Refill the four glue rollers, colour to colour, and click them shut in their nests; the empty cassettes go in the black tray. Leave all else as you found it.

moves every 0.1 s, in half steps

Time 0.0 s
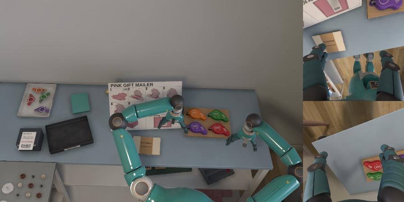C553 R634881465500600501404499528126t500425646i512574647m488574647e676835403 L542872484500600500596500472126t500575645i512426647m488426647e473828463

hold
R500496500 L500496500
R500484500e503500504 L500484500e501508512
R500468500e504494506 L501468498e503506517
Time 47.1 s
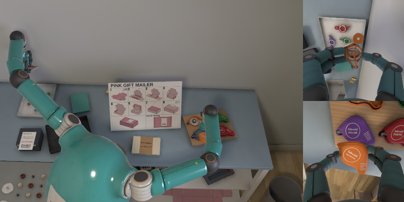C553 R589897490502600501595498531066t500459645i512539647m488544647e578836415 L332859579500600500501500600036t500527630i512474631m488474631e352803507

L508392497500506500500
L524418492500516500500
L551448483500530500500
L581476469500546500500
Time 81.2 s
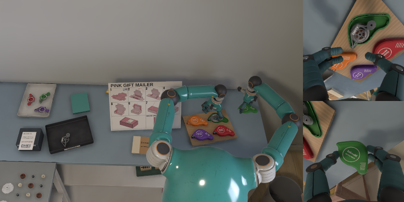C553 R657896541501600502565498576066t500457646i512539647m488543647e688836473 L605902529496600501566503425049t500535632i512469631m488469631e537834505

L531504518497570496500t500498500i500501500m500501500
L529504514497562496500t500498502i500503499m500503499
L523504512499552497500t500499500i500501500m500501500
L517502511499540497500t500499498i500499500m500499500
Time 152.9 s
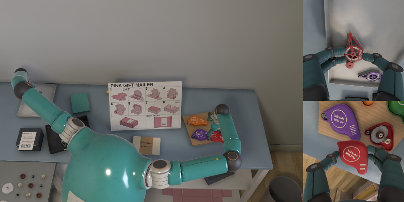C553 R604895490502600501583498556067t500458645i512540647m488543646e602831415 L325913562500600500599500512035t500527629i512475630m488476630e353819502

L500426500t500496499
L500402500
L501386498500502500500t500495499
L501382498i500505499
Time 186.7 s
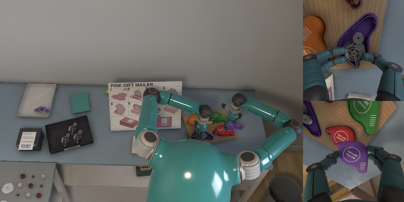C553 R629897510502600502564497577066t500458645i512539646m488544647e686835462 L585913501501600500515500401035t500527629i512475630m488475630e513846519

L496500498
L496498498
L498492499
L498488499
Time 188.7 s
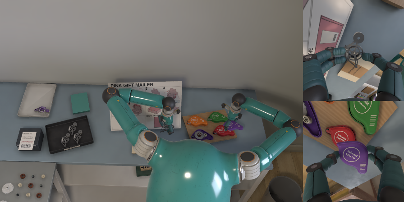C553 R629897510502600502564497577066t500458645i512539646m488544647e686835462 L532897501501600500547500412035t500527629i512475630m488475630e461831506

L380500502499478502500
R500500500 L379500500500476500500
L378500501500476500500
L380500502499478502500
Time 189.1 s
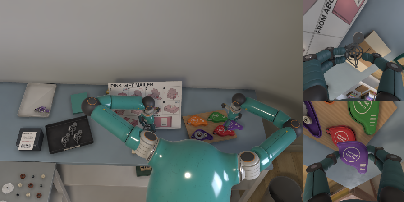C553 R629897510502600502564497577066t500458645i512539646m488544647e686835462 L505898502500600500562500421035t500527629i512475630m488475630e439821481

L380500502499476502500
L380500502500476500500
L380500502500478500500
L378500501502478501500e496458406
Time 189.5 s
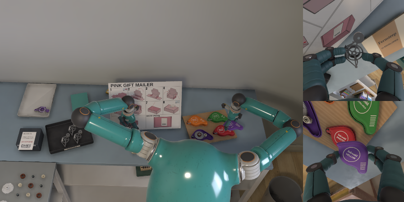C553 R629897510502600502564497577066t500458645i512539646m488544647e686835462 L478897502500600500575500433035t500527629i512475630m488475630e433807455

L378500501502476501500e499470421
L380500502500476500500e505476437
L378502501499478502500e507480454
L378502501499478502500e505488467
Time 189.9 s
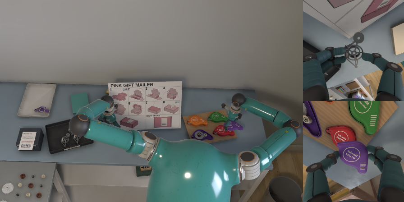C553 R629897510502600502564497577066t500458645i512539646m488544647e686835462 L451898502500600500585500448035t500527629i512475630m488475630e433802441

L380498502502478501500e503494477
L380500502502478501500e499498488
L380500502500476500500e496504498
L380502502500476500500e496510509
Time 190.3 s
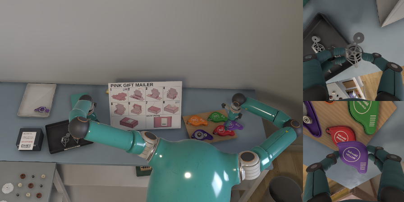C553 R629896510502600502564497577066t500458645i512539646m488544647e686835462 L428897502500600500592500462035t500527629i512475630m488475630e433801438

L380502502499478502500e494516517
L378500501499478502500
L378500501501478503500
L380502502501478503500
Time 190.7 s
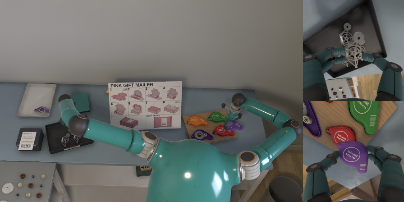C553 R629897510502600502564497577066t500458645i512539646m488544647e686835462 L401897502500600500597500478035t500527629i512475630m488475630e432805443

L385504502502478501500
L410520502500482500500
L436538502499488502500
L463558502500494504500
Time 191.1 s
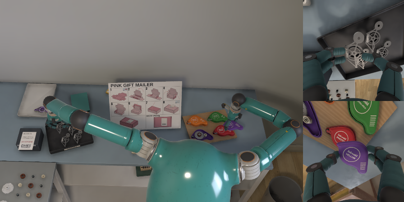C553 R629897510502600502564497577066t500458645i512539646m488544647e686835462 L381902502501600500600499491035t500527629i512475630m488475630e431813456

L485566499
L496554498
L500534500
L500516500
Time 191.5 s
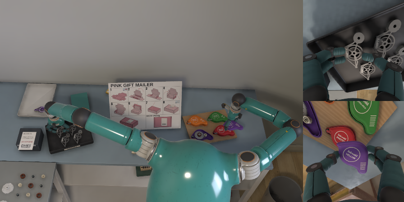C553 R629897510502600502564497577066t500458645i512539646m488544647e686835462 L379913502499600500600501491035t500527629i512475630m488475630e431818463

hold
L500500500
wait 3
Li500503499m500502500
L501500503501500498500
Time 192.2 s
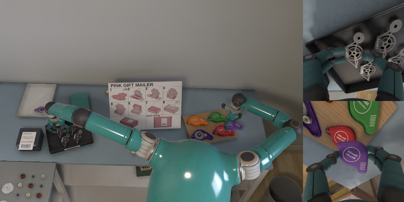C553 R629897510502600502564497577066t500458645i512539646m488544647e686835462 L379914503499600500600501491035t500527629i512475630m488475630e431819463

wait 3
Lt500499499i500501499m500501500
Lt500499500i500500501m500499500
Lt500502500i500498500m500498500
Lt500503500i500497500m500497500
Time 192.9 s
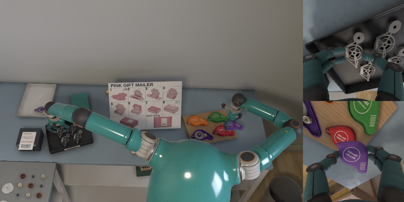C553 R629897510502600502564497577066t500458645i512539646m488544647e686835462 L379914503500600500600500491035t500527630i512475631m488475631e431819463

Lt500505501i500496500m500496500
Lt500504500i500495500m500495500
hold
Lm500498500
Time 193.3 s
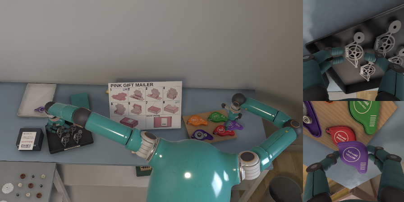C553 R629897510502600502564497577066t500458645i512539646m488544647e686835462 L379914503500600500600500491045t500532630i512470630m488470631e431819463

L500492500
L500480500
L501460498500496500500
L502442501500492500500
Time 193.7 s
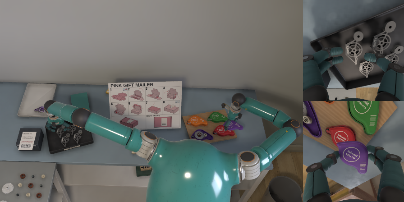C553 R629897510502600502564497577066t500458645i512539646m488544647e686835462 L379911503500600500600500492046t500532629i512469630m488469631e431817461

L505442507498480499500
L512462513498460499500
L517484520498438499500
L520494523498422499500
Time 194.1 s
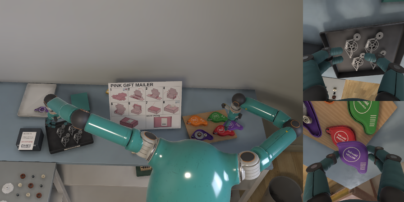C553 R629897510502600502564497577066t500458645i512539646m488544647e686835462 L382901505500600500598500522046t500532629i512469630m488469631e431813457

L524500528498412499500
L526500529501406498500
L524500528501404498500
L524500528498406499500
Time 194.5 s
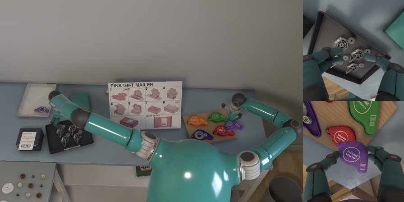C553 R629897510502600502564497577066t500458645i512539646m488544647e686835462 L386900511500600500568500574046t500532629i512469630m488469631e431813459

L524500528498410499500
L522500527498414499500
L517504520498430499500
L511510514500452500500
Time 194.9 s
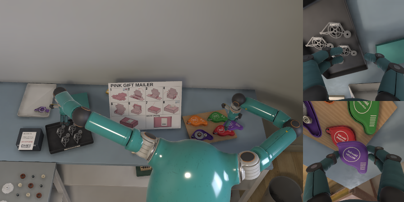C553 R629897510502600502564497577066t500458645i512539646m488544647e686835462 L392901517500600499503501600046t500532629i512469630m488469631e432814461

L507518508500472500500
L503526504500488500500
L500524500
L500512500
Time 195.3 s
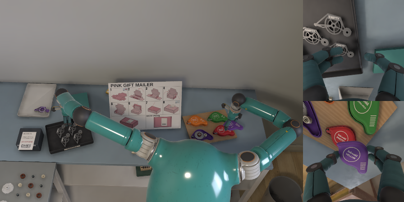C553 R629897510502600502564497577066t500458645i512539646m488544647e686835462 L393905518500600499490501600046t500532629i512469630m488469631e432816463

hold
hold
hold
B499502499
B498507498
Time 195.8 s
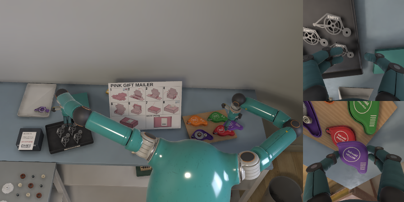C553 R629897510502600502564497577066t500458645i512539646m488544647e686835462 L392906518500600499491500600046t500532629i512469630m488469631e432816463

B497512496
B496516495
B495520494
B495524492
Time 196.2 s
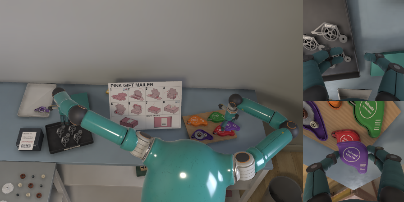C553 R624897509502600502565497576066t500458645i512539646m488544647e680835460 L387906520500600500492500600046t500532629i512469630m488469631e426816465

B494528491
R497500501 B493531490
B492533489
B491534489
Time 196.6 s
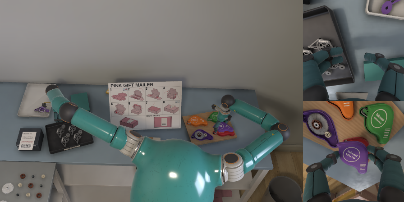C553 R613897507502600502568497574066t500458645i512539646m488544647e668835456 L377906526500600500495500600046t500532629i512469630m488469631e414816469

B491536489
B491537488
B492537488
B492536488
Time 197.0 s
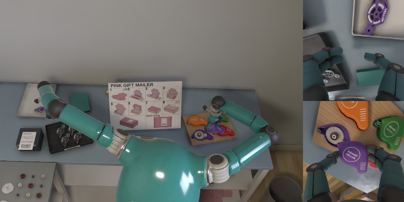C553 R600897505502600502570497571066t500458645i512539646m488544647e653835452 L364906532500600500499500600046t500532629i512469630m488469631e399816474

B492534489
B492533489
B492531490
B493528491
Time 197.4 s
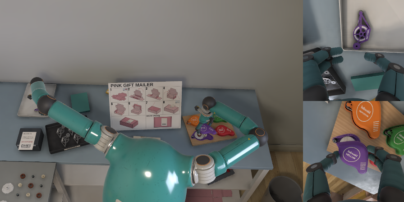C553 R588897503503600502573497569066t500458645i512539646m488544647e639835449 L354906539500600500502500600046t500532629i512469630m488469631e386816480

B494524492
B495520494
B496516495
B497512496
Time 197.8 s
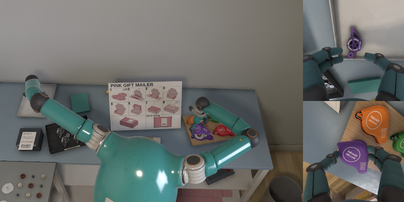C553 R580897503503600502574497567066t500458645i512539646m488544647e630835447 L347906543500600500504500600046t500532629i512469630m488469631e378816483

B498508497
hold
hold
hold
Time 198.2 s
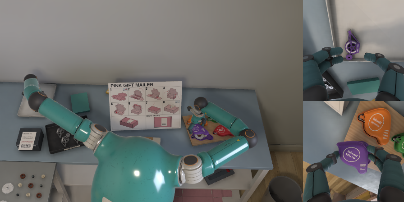C553 R578897503503600502574497567066t500458645i512539646m488544647e628835447 L345906544500600500505500600046t500532629i512469630m488469631e377816484

L500510500
L498524499500502500500
L496534498500504500500
L498536499502504501500
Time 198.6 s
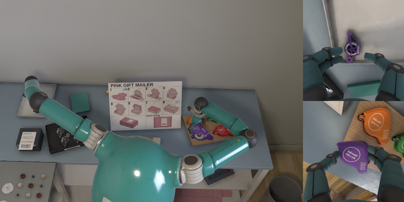C553 R579897503503600502574497567066t500458645i512539646m488544647e628835447 L345910544500600500506500600046t500532629i512469630m488469631e377818485

L499528497
L501520498
L500512500
hold
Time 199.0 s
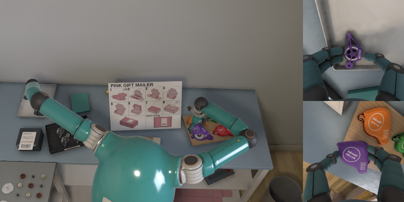C553 R579897503503600502574497567066t500458645i512539646m488544647e628835447 L345915543500600500507500600046t500532629i512469630m488469631e377820487

hold
hold
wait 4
L497498501t500496500i500505500m500505500
hold
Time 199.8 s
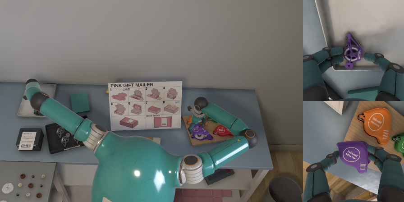C553 R579897503503600502574497567066t500458645i512539646m488544647e628835447 L345915543500600500507500600045t500532629i512470630m488470631e377820487

L500500500t500495500i500505500m500505500
Lt500495500i500505500m500505500
Li500505500m500505500
Lt500502500i500505500m500501500
Lt500500499i500501499m500501499
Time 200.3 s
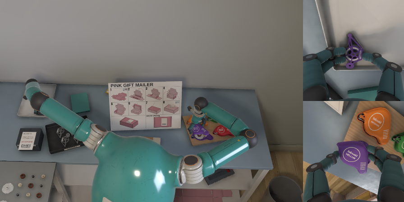C553 R579897503503600502574497567066t500458645i512539646m488544647e628835447 L345915543500600500507500600035t500527630i512476631m488475631e377820487

Lt500497498i500502499m500502499
Lt500493497i500502498m500504498
Ri500491500m500492499 Lt500494498
L500494500t500493498i500505499m500505499
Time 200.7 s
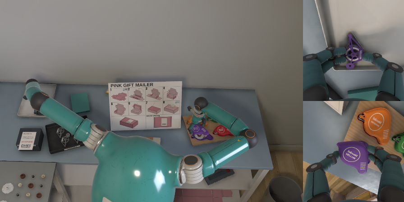C553 R579897503503600502574497567066t500458645i512539647m488544647e628835447 L345915543500600500507500600035t500528629i512476630m488476630e377820487

L500482500
L500462500i500505498m500506498
L500442500
L498438499
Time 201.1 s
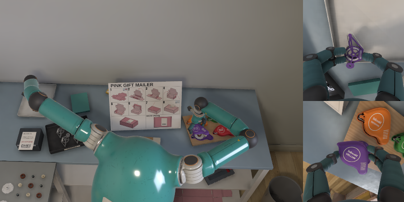C553 R579897503503600502574497567066t500458646i512540647m488544646e628835447 L345905543499600500507500600034t500528630i512476631m488476631e377816484

L501452498
L502472501
L500490500
hold
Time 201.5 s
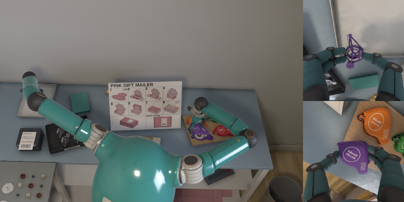C553 R579897503503600502574497567066t500458646i512540647m488544646e628835447 L345900543499600500507500600034t500528630i512476631m488476631e376813481

hold
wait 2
B500498499
B501492498
B501486496
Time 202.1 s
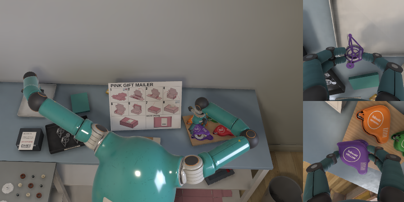C553 R580897502503600502574497567066t500458646i512540647m488544646e630835446 L346900544500600500507500600034t500528630i512476631m488476631e378814481

B502480495
B502475494
B503472493
B503469491
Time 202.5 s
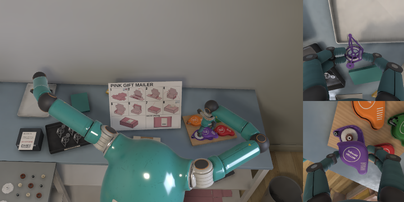C553 R594897497503600502576497565066t500458646i512540647m488544646e640835441 L361900543500600500509500600034t500528630i512476631m488476631e389814481

B503466491
B503465491
B503465491
B503466491
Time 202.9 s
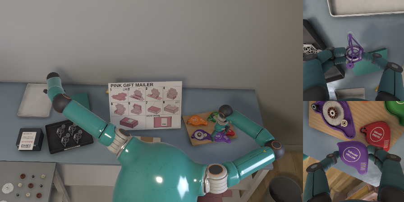C553 R609897491503600502578497563066t500458646i512540647m488544646e656835432 L378900543499600500512500599034t500528630i512476631m488476631e406814479

B503468492
B502471492
B502474493
B502478494
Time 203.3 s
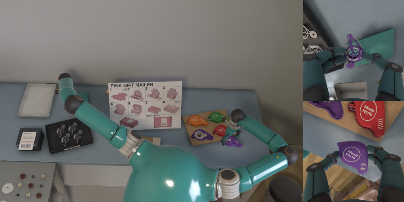C553 R625897483503600502579497561066t500458646i512540647m488544646e669835425 L395900542499600500514500599034t500528630i512476631m488476631e420814478

B502484496
B501489497
hold
hold
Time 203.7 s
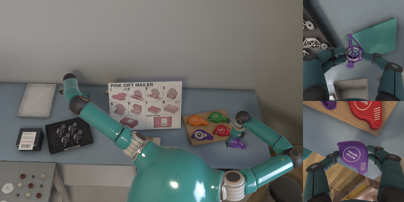C553 R630897481503600502580497560066t500458646i512540647m488544646e674835422 L400900541499600500515500599034t500528630i512476631m488476631e426814477

hold
hold
hold
hold
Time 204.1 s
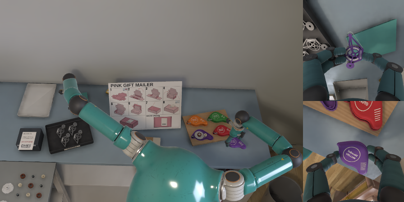C553 R629897482503600502580497560066t500458646i512540647m488544646e674835422 L400900542499600500515500599034t500528630i512476631m488476631e426814477

hold
hold
R507498495 L500486500
R516496490 L500466500
R530496481 L501434498
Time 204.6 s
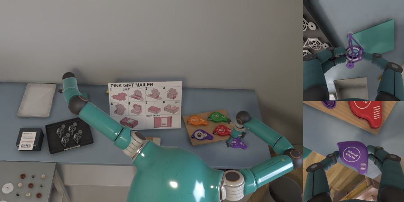C553 R631896481503600502580497560066t500458646i512540647m488544646e675834420 L400896542499600500515500599034t500528630i512476631m488476631e426812476

R537494476 L500408500
R530494480 L500388500
R520496488 L498378499
R512498495 L498374499
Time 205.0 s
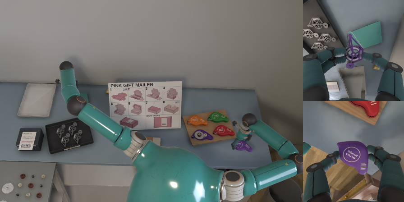C553 R637895476503600502580497560066t500458646i512540647m488544646e677833413 L400873542499600501515500599034t500528630i512476631m488476630e425807471

L500376500
L500378500500502500500
L504388500
L527416496498500499500
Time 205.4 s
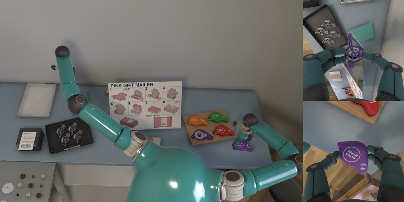C553 R638895476503600502580497560066t500458646i512540647m488544646e677833413 L400846541499600501515499599034t500528630i512476631m488476630e427806474

L552448490498498499500e496494489
L584474484500496500500e488484461
L610492477500494500500
L623500474498494499500
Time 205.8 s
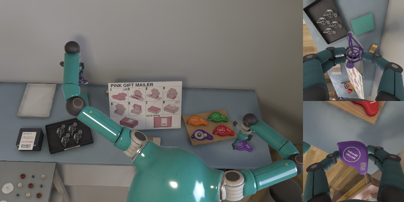C553 R638895476503600502580497560066t500458646i512540647m488544646e677833413 L414839539499600501513499599034t500528630i512476631m488476630e425803467

L626500476498494499500
L626502476
L629502475499496497500
L629502475499494497500e503508517
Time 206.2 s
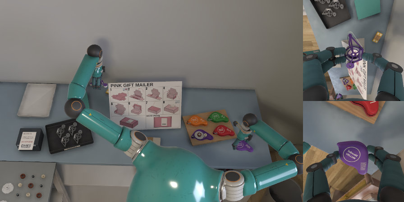C553 R638895476503600502580497560066t500458646i512540647m488544646e677833413 L445839533498600501509499600034t500528630i512476631m488476630e425800463

L626502476499494497500e503516533
L625502478499494497500e509522549
L625500478
L626502476498496499500
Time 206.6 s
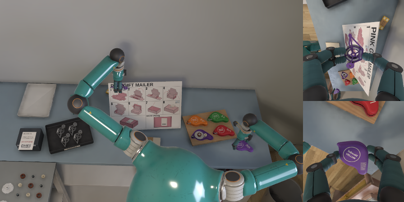C553 R638895476503600502580497560066t500458646i512540647m488544646e677833413 L472839528499600501505499600034t500528630i512476631m488476630e427805473

L624500475498494499500
L624500477499494497500
L624500477499494497500e572532597
L624500477498494499500e584506583
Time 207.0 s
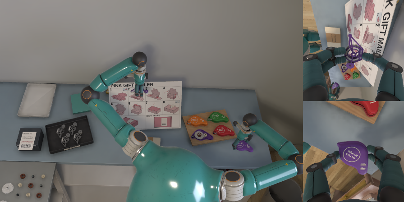C553 R638895476503600502580497560066t500458646i512540647m488544646e677833413 L500839522500600501500499600034t500528630i512476631m488476630e440815496

L624498475498494499500e590492570
L624500475500494500500e593476556
L624500475500494500500e590458539
L624498475499494497500e593442524
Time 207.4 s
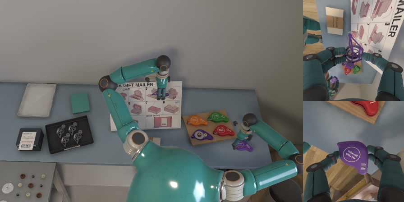C553 R638895476503600502580497560066t500458646i512540647m488544646e677832413 L528839517499600500496500600034t500528630i512476631m488476630e460809508

L624500477499494497500e594448518
L624498477501494498500e605466519
L624500477501494498500e616482518
L624500477501494498500e616486509
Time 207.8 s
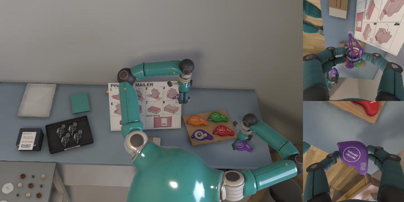C553 R638895476503600502580497560066t500458646i512540647m488544646e677833413 L552839512499600500492500600034t500528630i512476631m488476630e484801513

L624500477501494498500
L624502477499494497500
L622506476499496497500
L609528479501496498500
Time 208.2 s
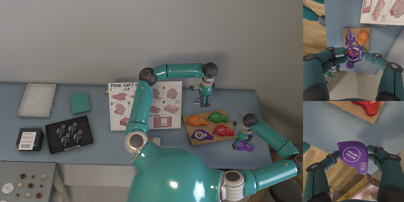C553 R638895476503600502580497560066t500458646i512540647m488544646e677833413 L583839506500600500487500599034t500528630i512476631m488476630e511799511

L594556482501496498500
L561588490
L531612496501498498500
L509624500
